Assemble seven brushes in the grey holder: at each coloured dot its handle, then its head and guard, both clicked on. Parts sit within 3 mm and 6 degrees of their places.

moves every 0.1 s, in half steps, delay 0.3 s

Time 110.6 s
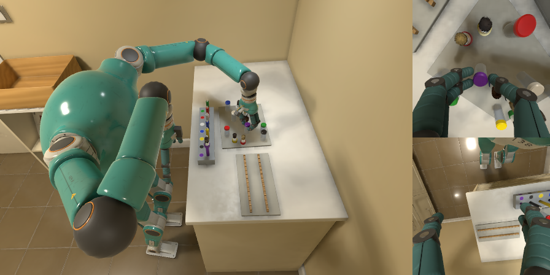C549 R465651361500600500510500600126t500425646i512574647m488574647e456596287 L534705447500600500433500574019t500518646i512482647m488482647e486643503

L500496500t500475487i500518492m500520491
L495474496i500519492m500521491
L487444490
L469420476
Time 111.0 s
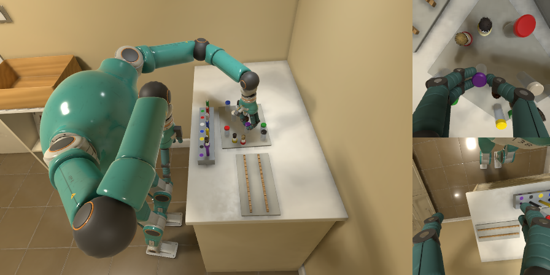C549 R465651361500600500510500600126t500425646i512574647m488574647e456596287 L534705447500600500433500574014t500515644i512484646m488483646e486643503

L451408462498500499500
L438408452
L431414447498500499500
L426424440
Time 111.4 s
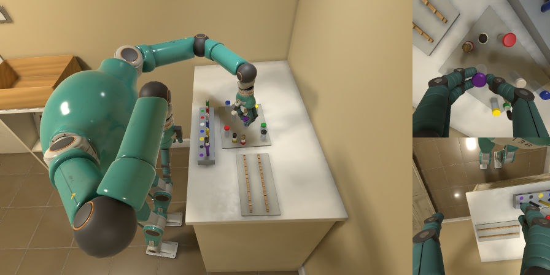C549 R465651361500600500510500600126t500425646i512574647m488574647e456596287 L529692443501600500433501574014t500515644i512485646m488483646e486638503

L422430439498500499500e518464468
L419436435e517454464
L415444434498500499500e518444458
L411460429e522458448
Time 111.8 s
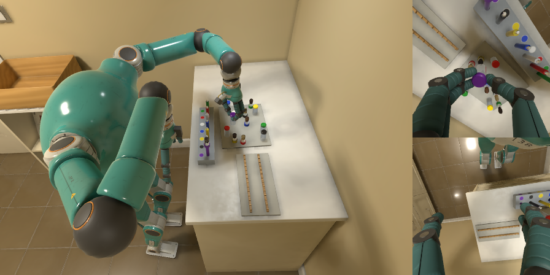C549 R465651361500600500510500600126t500425646i512574647m488574647e456596287 L514674431502600499433502574014t500515644i512485646m488483646e488631500

L412478432497500501500e523476440
L435504448
L464526472498500499500
L485524489
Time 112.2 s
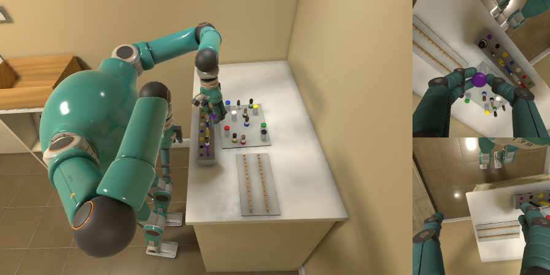C549 R465651361500600500510500600126t500425646i512574647m488574647e456596287 L498664418503600498433504574014t500515644i512485646m488483646e493621491

hold
hold
hold
L501506498498500499500
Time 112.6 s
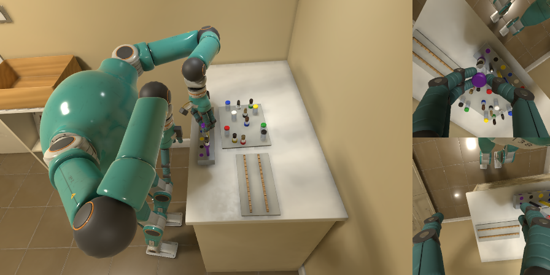C549 R465651361500600500510500600126t500425646i512574647m488574647e456596287 L488667410504600497433505574014t500515644i512485646m488483646e495622484

L502516496496500498500
L501530498
L500542500
L500548500
L500546500
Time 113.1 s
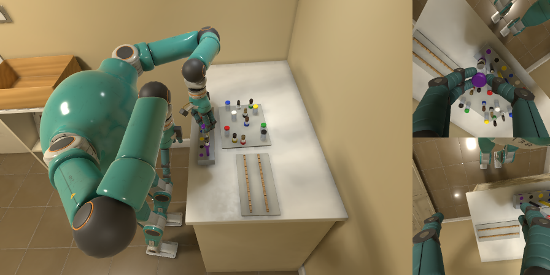C549 R465651361500600500510500600126t500425646i512574647m488574647e456596287 L488668410504600496433506574014t500515644i512485646m488483646e495623484

L500540500
L500532500
L500524500
L500522500t500478490m500522491
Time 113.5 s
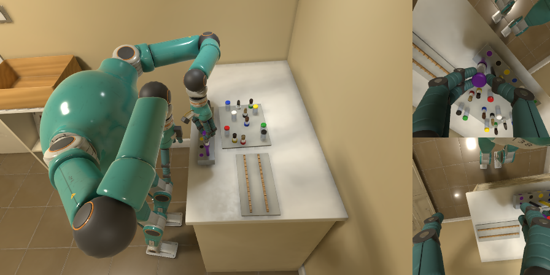C549 R465651361500600500510500600126t500425646i512574647m488574647e456596287 L488678410504600495433506574014t500515644i512485646m488483646e495629485

L500522500t500477488m500520492
L499518502
L499506502
L499492502
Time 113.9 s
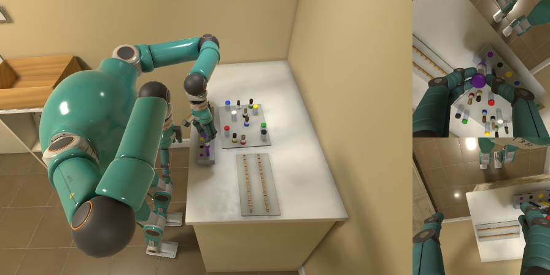C549 R465651361500600500510500600126t500425646i512574647m488574647e456596287 L488681410505600495433507574013t500514644i512485645m488483646e495631485

L499490502
hold
hold
hold
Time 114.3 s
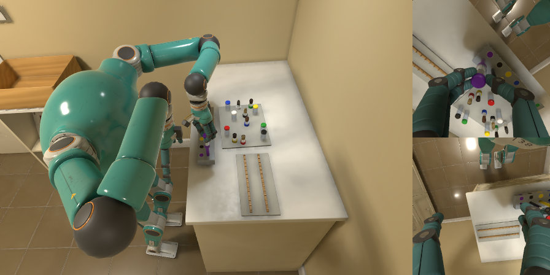C549 R466651361500600500510500600126t500425646i512574647m488574647e456596287 L488680410504600495433506574013t500514644i512485646m488482646e495631485

hold
L500504500t500483492i500514495m500516495
L500506500t500494498i500505499m500506499
Lt500501500i500499500m500499500
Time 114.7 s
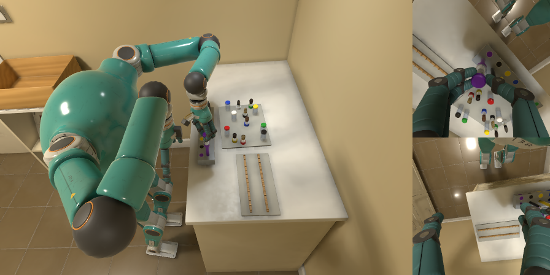C549 R465650361500600500510500600126t500425646i512574647m488574647e456596287 L488679410505600495433506574013t500514644i512485646m488482646e495630485

Lt500502500i500498500m500498500
Lt500502499i500497499m500497499
L500496500t500503500i500496500m500496500
L500470500t500507501i500494500m500495500
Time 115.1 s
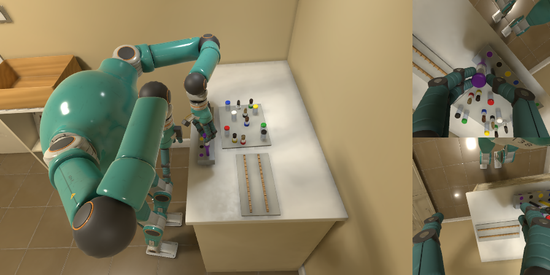C549 R465651361500600500510500600126t500425646i512574647m488574647e456596287 L488680410504600495433506574017t500516644i512483646m488481647e495630485

L505446504
L529452528502502501500t500505501m500499500
L556476557502506501500
L574510577501508503500t500502500
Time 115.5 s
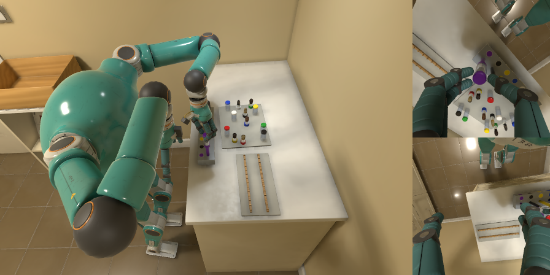C549 R466651361500600500510500600126t500425646i512574647m488574647e456596287 L488678410504600495433506574024t500519644i512479646m488477646e495629485

L583536585503508503500
L586552589504510502500t500501500
L585556586504510502500
L583556585504508502500
